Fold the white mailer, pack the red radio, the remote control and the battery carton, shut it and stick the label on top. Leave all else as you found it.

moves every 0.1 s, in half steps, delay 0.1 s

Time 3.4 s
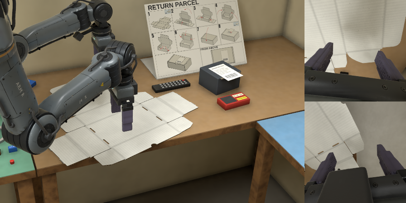C532 R483695536500600500537500407094e439648458 L461697624500600500463500593094e399649561

hold
R500494500 L500494500
R500482500e500482500 L500482500e500482500
R500466500e500464500 L500466500e500464500
R501454502e500456500 L501454502e500456500
R500448500e501458502 L500448500e504458499
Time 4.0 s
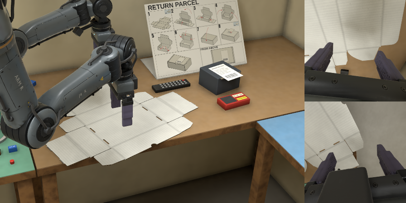C532 R483688536500600500537500407094e439642458 L461690624500600500463500593094e399643560

R500452500e500460500 L500452500e502460499
R500462500e500460500 L500462500e500460500
R500464500e500460500 L500464500e500460500
R500466500e500460500 L500466500e498460501
R500478500e499466498 L500478500e494466502
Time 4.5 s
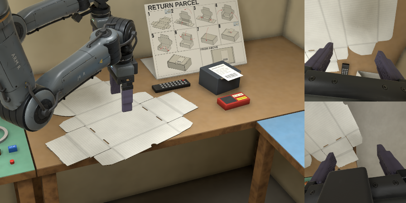C532 R483676536500600500537500407094e439630458 L461678624500600500463500593094e399631560

hold
hold
hold
hold
hold
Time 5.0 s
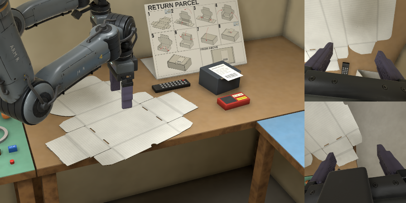C532 R483676536500600500537500407094e439628457 L461678624500600500463500593094e399629561

R494502479503484497496 L507502478519524499493
R488504458507468491492 L513506456538548498486
R483508444506462489500 L509512441540560499500
R486506452507462491491 L513510444539564500481
R490504457509462490500 L516508447532568500500
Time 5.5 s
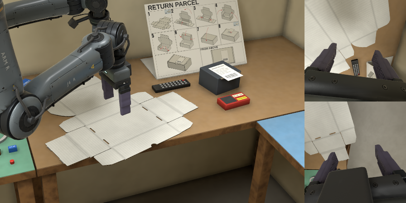C532 R480677525506600506560501420082e432631445 L464679613506596528503471596072e376629572

R488504451508462488496 L510512443527570504493
R487504449506462487500 L507514440526572507500
R488504453506462489496 L506512442524572508492
R487504456506462489500 L501510446521572509500
R484504453506462489496 L498512445519574510493
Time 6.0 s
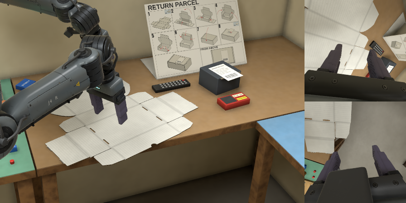C532 R477678514513598516583498444074e426631430 L466682599523588541557454568057e370615600

R486502452506460489500 L495510444517576511500e536434576
R486502454506460489496 L491508448516578513493e532442556
R484502453508460486500 L485506446512580515500e531448546
R486502452508458486500 L486502447511582513500e523454536
R486502452506456489500 L481500445509582513500e511460528
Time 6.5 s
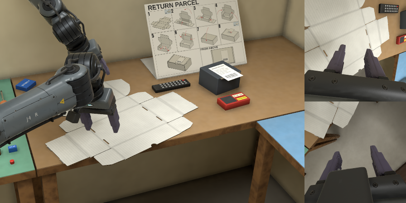C532 R473678499516594529598488484066e416626410 L463684582542586528591458495043e381596621

R484502453509456490500 L475496445508584514500
R485504450509456490500e507470429 L473490446504584516500
R484502448508456488500e518464420 L469486448502584516500
R485500450508456488500e517460423 L463480450498586516500
R482502453511456489500e516458431 L458476452496582517500
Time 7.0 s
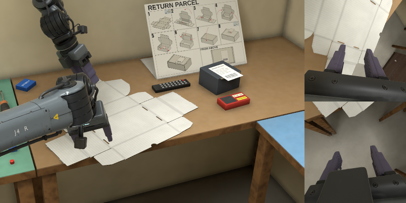C532 R469679487511590541595479521066e416619396 L456682569541591501568470433043e381588626

R490502469509472495500e511472457 L472482472496552512500
R498500488502490499500e506490487 L490494491498520505500
Re502500499
R501500502
hold
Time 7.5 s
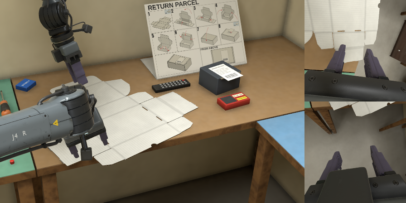C532 R467679482507588547590474536066e418613386 L451679564532594487545472415043e382583628

hold
hold
B500500501
B502498505
B504495510
B505493516
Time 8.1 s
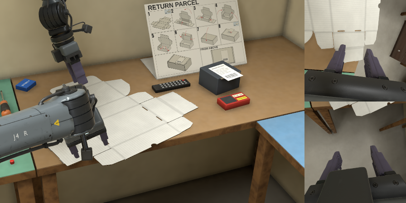C532 R467679482506588546590474536066e419614386 L450679564532594487545472415043e382584628

B507491522
B509488527
B511486532
B513484538
B515482543
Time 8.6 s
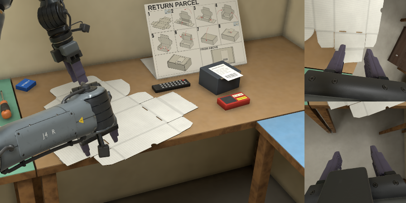C532 R475679485502588547585474545066e440614385 L450679565534594490554472421043e374584621

B516480547
B518478552
B520476557
B521475561
B522473564
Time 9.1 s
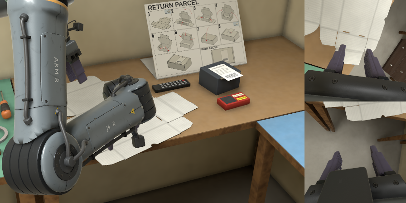C532 R489679494492588546575474561066e476614389 L448679567535594497569472433043e362584606

B524472568
B526471571
B527469574
B527468577
B528468579
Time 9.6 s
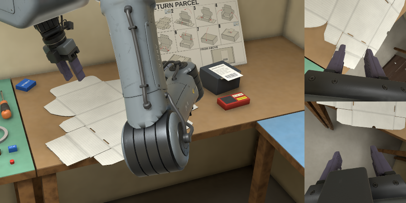C532 R504679511480588542555474579066e521614407 L445679570534594507584472454043e351584583

L500500500 B529467580
B529466582
B529466583
B530466584
B530466584
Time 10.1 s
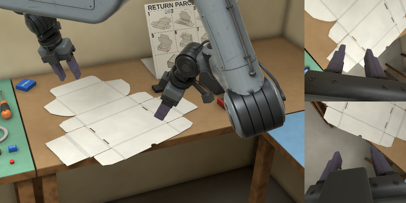C532 R515679533468588534528474593066e563614440 L441679571531594517594472483043e348584555

B530466584
B530466584
B530466583
B529466581
R500500500 B528467579
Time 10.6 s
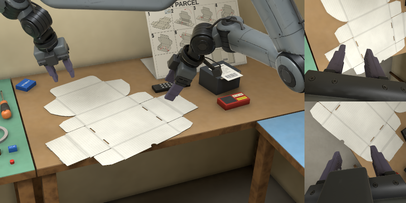C532 R519679560459588522497474597066e594614487 L436679572523594526595472514043e353584527

B528468578
B527469576
B526470573
B525471570
B523473566
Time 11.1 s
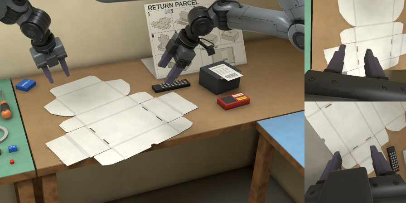C532 R515679581454588510471474592066e606614525 L432679571516594531588472538043e362584508

B522474562
B520475559
B519477555
B517479550
B516481545
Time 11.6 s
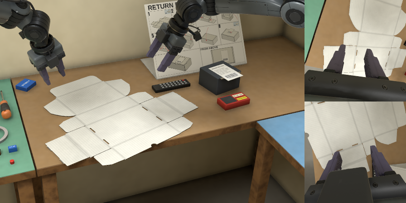C532 R506679600453588498449474582066e609614572 L429679570507594534576472559043e378584489

B514483541
B512485535
B510487530
B508490525
B506492519
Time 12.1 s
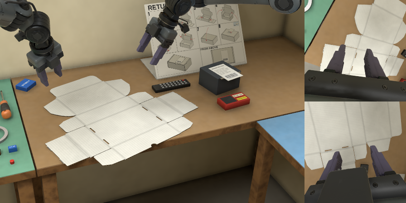C532 R500679609454588492439474575066e606614592 L427679568503594535567472569043e386584483

B505494513
B503496508
hold
hold
hold
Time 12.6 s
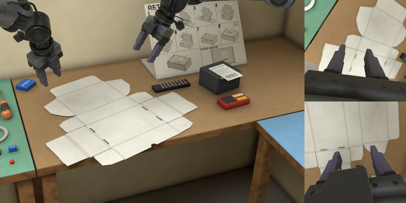C532 R498679612454588490435474572066e604614599 L426679568501594535564472572043e390584481

hold
hold
E489501
E463502
E429504
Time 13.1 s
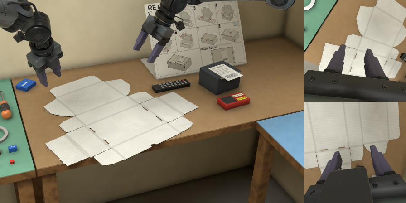C532 R498679612454588490435474572066e604614599 L426679568501594535564472572043e390584481

E398506
E379508
E375508
E388507
E416506
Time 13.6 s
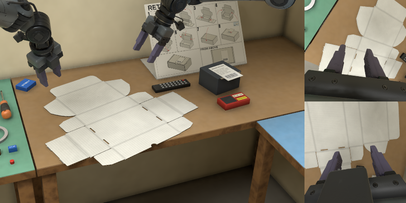C532 R498679612454588490435474572066e604614599 L426679568501594535564472572043e390584481

E451503
hold
hold
hold
hold
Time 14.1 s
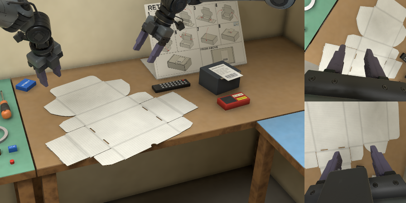C532 R498679612454588490435474572066e604614599 L426679568501594535564472572043e390584481

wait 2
R471530509500502492500 L502532528496498478500
R440562519499502483500 L502564555491498457500
R424570528498504482500 L492566566484500461500
R430570524498504482500 L490562559477504472500
R433570521498504482500 L487562553474510484500
